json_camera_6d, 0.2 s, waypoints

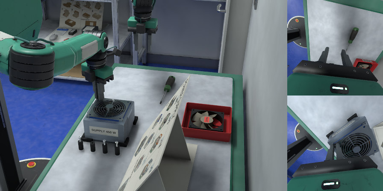R -159 0 1317, 2 86 51, 78 31 -54, 8. L -3 -193 1478, 0 86 51, 98 11 -19, 42. Base. Camera 795, 0 -86 -52
{"right": {"position": [-0.159, 0.000, 1.317], "rotation": [0.622, -0.408, 0.668, 0.783, 0.306, -0.542], "gripper": 0.008}, "left": {"position": [-0.003, -0.193, 1.478], "rotation": [0.218, -0.502, 0.837, 0.976, 0.109, -0.189], "gripper": 0.042}, "base": [0.000, 0.000, 0.000]}

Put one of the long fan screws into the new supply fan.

{"right": {"position": [-0.157, 0.001, 1.318], "rotation": [0.914, -0.221, 0.340, 0.405, 0.461, -0.790], "gripper": 0.000}, "left": {"position": [-0.003, -0.192, 1.478], "rotation": [0.218, -0.503, 0.837, 0.976, 0.109, -0.189], "gripper": 0.042}, "base": [0.000, 0.000, 0.000]}
